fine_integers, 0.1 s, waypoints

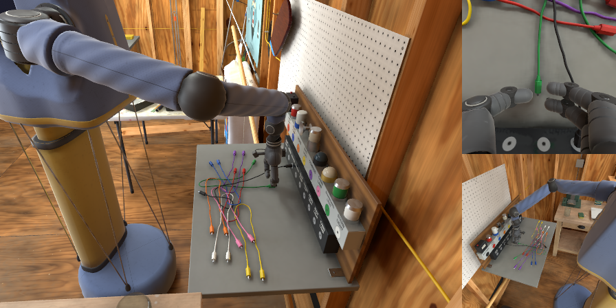R 790 68 41, 4 3 -100, -29 96 1, 20, tips 0 -22 159, 15 21 160, -15 21 160. Base. Camera 874 -969 837, -21 81 -54, 97 26 1
78979,6779,4119,-4558,30602,299,2035,0,-2200,15921,1517,2118,16023,-1517,2053,16034,0,0,0

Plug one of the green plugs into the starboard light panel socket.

78267,6653,1166,-4541,30624,176,2001,0,-2227,15907,1517,2108,16035,-1517,2064,16029,2,-10,-6
